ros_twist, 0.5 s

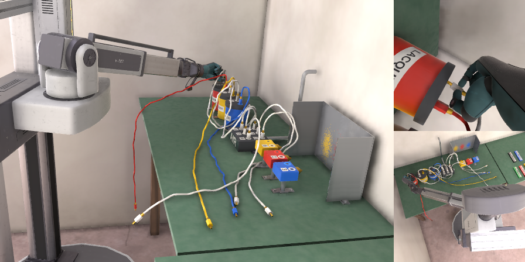R 506 772 944, 97 -1 -24, 1 100 1, 0, tips 19 35 106, 19 56 103, 7 32 69, -8 29 64, -17 31 56. Base. Camera 611 -1306 1518, -10 92 -38, 99 13 5

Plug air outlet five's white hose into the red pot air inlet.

twist: {linear: {x: -0.003, y: 0.007, z: -0.006}, angular: {x: 0.00, y: 0.00, z: 0.00}}
gripper: {position: 0.000}
thumb: {thumb_x: 0.002, thumb_y: 0.007, thumb_z: -0.005}
index: {index_x: 0.002, index_y: -0.004, index_z: -0.004}
middle: {middle_x: 0.000, middle_y: 0.000, middle_z: 0.000}
ring: {ring_x: 0.000, ring_y: 0.000, ring_z: 0.000}
little: {little_x: 0.000, little_y: 0.000, little_z: 0.000}
cmd_vel: {linear: {x: 0.000, y: 0.000}, angular: {z: 0.000}}
